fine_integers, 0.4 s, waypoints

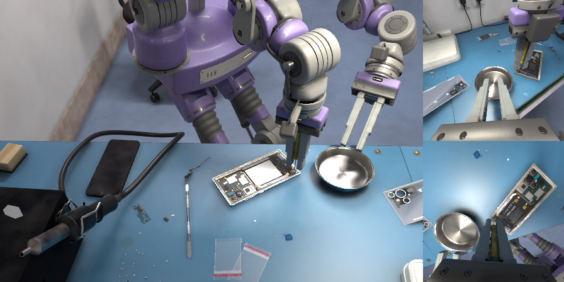R 455 -231 798, 0 0 -100, -95 -33 0, 11. L 513 -136 826, 26 -80 -54, -95 -30 0, 18. Camera 764 -653 1365, -58 42 -70, 64 77 -7
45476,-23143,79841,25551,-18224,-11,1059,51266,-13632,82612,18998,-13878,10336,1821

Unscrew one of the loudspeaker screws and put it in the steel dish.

45477,-23140,79783,13858,-28171,-23,0,51246,-13623,82620,19000,-13876,10338,1821
